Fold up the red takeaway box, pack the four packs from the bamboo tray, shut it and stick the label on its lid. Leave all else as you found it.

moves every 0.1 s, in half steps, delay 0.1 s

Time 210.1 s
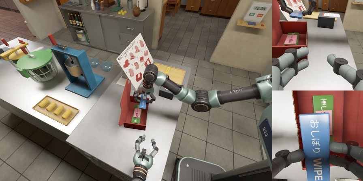C550 R506672368489599495402490517036t500472629i512525630m488525630e583644350 L511672309527531591596500471030t500525646i512477646m488478647e571662233

R481532468499498482500
R495512487499500493500
hold
hold
hold
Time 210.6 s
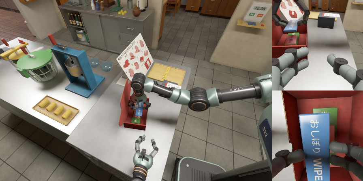C550 R501678361503600494401504515036t500472629i512525630m488525630e576635347 L511672309527531591596500471030t500525646i512477646m488478647e571662233

hold
hold
R504498502
hold
hold
hold
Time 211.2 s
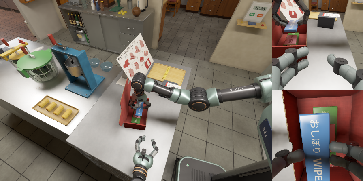C550 R501678362503600493401504515036t500472629i512525630m488525630e576635347 L511672309527531591596500471030t500525646i512477646m488478647e571662232

R500516500507500503500
R497534501513502505500
R494546498511502505500
R492542499
R494538500
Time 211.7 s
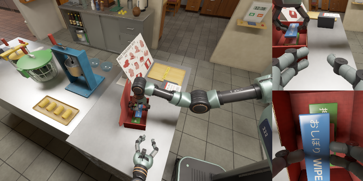C550 R500683362501600499401501516036t500472629i512525630m488525630e577637345 L511672309527531591596500471030t500525646i512477646m488478647e571662232

R495528502
R497520501
R500514500
R503506499
hold
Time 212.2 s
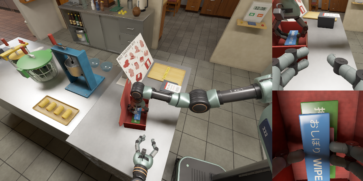C550 R498692362501600500401501516036t500472629i512525630m488525630e576636345 L511672309527531591596500471030t500525646i512477646m488478647e571662233

R503498499
hold
Rt500502500
Rt500501500i500499500m500499500
R503498499t500499500i500501500m500501500
Rt500498500i500502500m500502500
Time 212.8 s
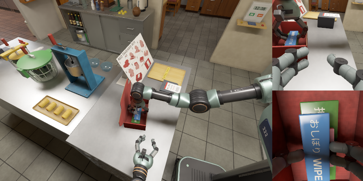C550 R498693362500600500401500516037t500472630i512525631m488525630e576636345 L511672309527531591596500471030t500525646i512477646m488478647e571662233

Rt500496500i500504500m500504500
Rt500497500
hold
Rt500498500
hold
Rt500498500
hold
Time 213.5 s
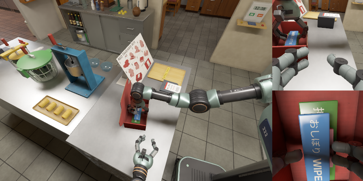C550 R498693362500600500401500516044t500468629i512529631m488529630e576636345 L511672309527531591596500471030t500525646i512477646m488478647e571662233

R503496499
R504490500499500502500
R506462500498500504500
R511438500498500506500
R517430505497502514500t500501500i500501500
R526438511493504523500
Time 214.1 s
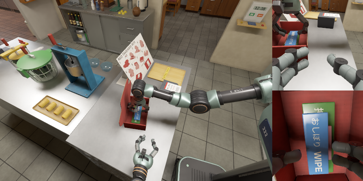C550 R498688362498600499401499516045t500467629i512529631m488529630e578638345 L511672309527531591596500471030t500525646i512477646m488478647e571662233

R535444519492506529500t500502500
R546442541496514531500
R557438562500522532500m500501500
R566446577501522529500
R571460585501520520500
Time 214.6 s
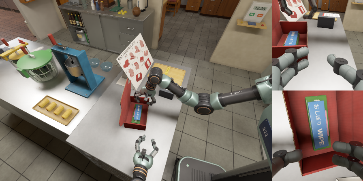C550 R508671371472596497407474526044t500469629i512530631m488529630e592652352 L511672309527531591596500471030t500525646i512477646m488478647e571662233

R573480591500516506500
R575496591499512497500
R575508591499508491500
R575512591499508487500
R575514591497508486500
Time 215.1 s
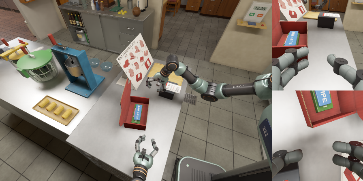C550 R527667395467594502413468538044t500469629i512530631m488530630e612653376 L511672309527531591596500471030t500525646i512477646m488478647e571662233

R576514590497506486500
R576516590499506487500
R576516590499508487500
R575514591499508487500
R574514589499506487500
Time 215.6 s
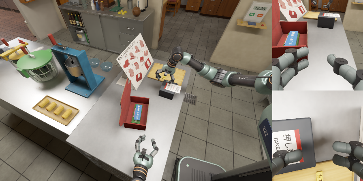C550 R545671417478597502413479544044t500469629i512530631m488530630e630643395 L511672309527531591596500471030t500525646i512477646m488478647e571662233

R576514590499506487500
R575514587499506487500
R576514590499508487500
R574514589499508487500
R574514589499508487500
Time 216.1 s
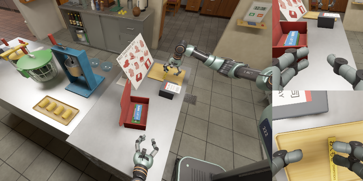C550 R566676444491600501414492550044t500469629i512530631m488530630e639632403 L511672309527531591596500471030t500525646i512477646m488478647e571662233

R572514584499506487500
R548508552
R518500518
R503496499
hold
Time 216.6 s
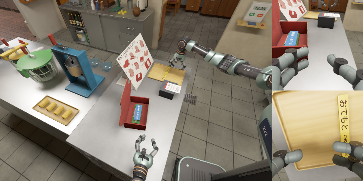C550 R580679461499600499416500554044t500469629i512530631m488530630e637628406 L511672309527531591596500471030t500525646i512477646m488478647e571662232

hold
hold
hold
R500496496
R500496494
hold
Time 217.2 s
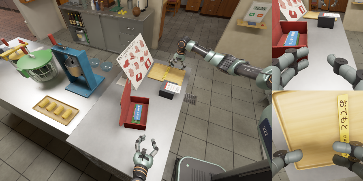C550 R580679461500600500416500554044t500469629i512530631m488530630e637628406 L511672309527531591596500471030t500525646i512477646m488478647e571662232

hold
hold
B499497503
B496485514
B492470529
B490458541
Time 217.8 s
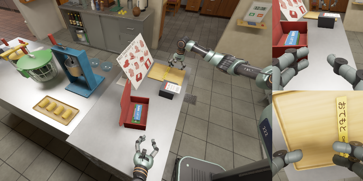C550 R578678461500600500415500553044t500469629i512530631m488530630e637628407 L511672308526531592596500473030t500525646i512477646m488478647e573662233

B489456542
B491462536
B494475523
hold
hold
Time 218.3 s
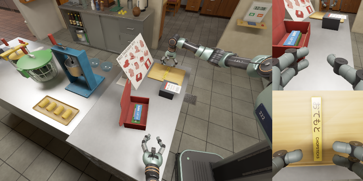C550 R564680471499600499409500541044t500469629i512530631m488530630e628628423 L518672311514532594599501486030t500525646i512477646m488478647e588662242

hold
hold
hold
hold
hold
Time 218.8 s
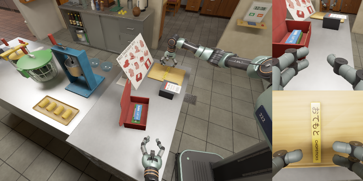C550 R563679469500600500409500541044t500469629i512530631m488530630e628628423 L517672308514531594599500486030t500525646i512477646m488478647e588662242

hold
hold
hold
R505528498500502500500t500504500i500497500m500497500
R508558497t500505500i500495500m500495500
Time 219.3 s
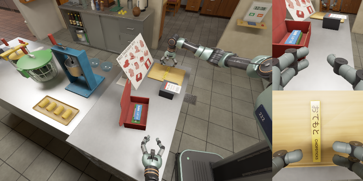C550 R563679469500600500409500541044t500469629i512530631m488530630e628628423 L517672309514531594599500486030t500525646i512477646m488478647e588662242

R506570496500504500500t500505500
R504566495502504501500t500501500i500499500m500499500
R502554494t500502499i500498499m500499499
R503540497t500498500i500499500m500499500
R503528499t500500499i500498499m500498499
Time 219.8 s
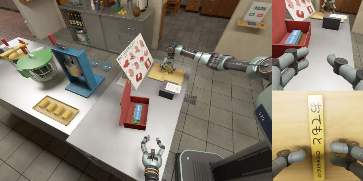C550 R564695469500600500410500543036t500473629i512526630m488526630e627634420 L517672309514531594599500486030t500525646i512477646m488478647e588662242

R503518499t500500501i500499501m500499501
R502508496t500502500i500499500m500499500
Rt500500501i500501501m500501501
Rt500501500i500500501m500500501
Ri500501500
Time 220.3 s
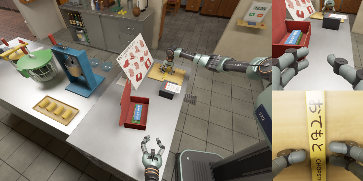C550 R564700469499600500410499543034t500474629i512524631m488525630e626635418 L517672309514531594599500486030t500525646i512477646m488478647e588662242

Rt500504500i500496500m500496500
Rt500505500i500495500m500495500
R503500499m500495500
Rt500503500i500495500m500495500
R503498497t500502500i500495500m500495500
Rt500502500i500495500m500495500
